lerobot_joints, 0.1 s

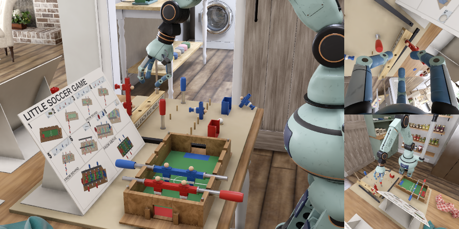R joints 9 28 105 12 20 -17, 572 -72 213, 38 0 -93, 93 -4 38, 45, tips 0 -31 146, 26 15 146, -26 15 146. Torso joints 315. Base. Camera 125 1243 661, 25 -89 -39, -96 -26 -2
{"j1.pos": 8.6, "j2.pos": 28.2, "j3.pos": 105.5, "j4.pos": 11.8, "j5.pos": 20.3, "j6.pos": -16.8, "grip.pos": 31, "thumb_x.pos": 0.0, "thumb_y.pos": -30.6, "thumb_z.pos": 146.5, "index_x.pos": 26.1, "index_y.pos": 15.1, "index_z.pos": 146.4, "middle_x.pos": -25.9, "middle_y.pos": 15.1, "middle_z.pos": 146.2, "t1.pos": 315.0, "forward.pos": 0.0, "left.pos": 0.0, "turn_left.pos": 0.0}

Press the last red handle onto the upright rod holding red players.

{"j1.pos": 10.7, "j2.pos": 30.2, "j3.pos": 108.4, "j4.pos": 12.0, "j5.pos": 19.2, "j6.pos": -19.0, "grip.pos": 32, "thumb_x.pos": 0.0, "thumb_y.pos": -30.9, "thumb_z.pos": 146.4, "index_x.pos": 26.6, "index_y.pos": 15.5, "index_z.pos": 146.3, "middle_x.pos": -26.4, "middle_y.pos": 15.5, "middle_z.pos": 146.2, "t1.pos": 315.0, "forward.pos": 0.0, "left.pos": 0.1, "turn_left.pos": 0.0}
